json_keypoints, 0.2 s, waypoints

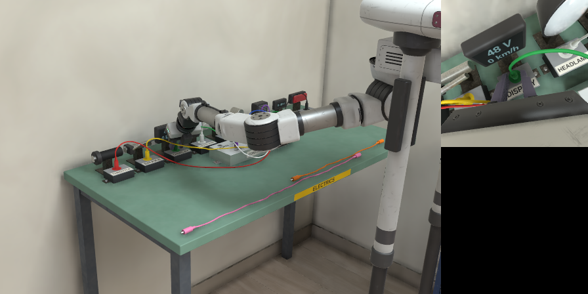R 910 215 50, 60 -16 -78, -25 -97 0, 26. Base. Camera -478 1283 732, 68 -63 -37, -67 -74 1
{"arm": {"points": [837.9, 234.2, 143.8, 916.2, 237.5, 50.1, 904.7, 193.0, 50.2]}, "base": [0.0, 0.0, 0.000]}

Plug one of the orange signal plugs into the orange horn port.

{"arm": {"points": [832.9, 236.2, 153.9, 911.2, 239.5, 60.1, 899.7, 195.0, 60.2]}, "base": [0.1, 0.0, 0.000]}
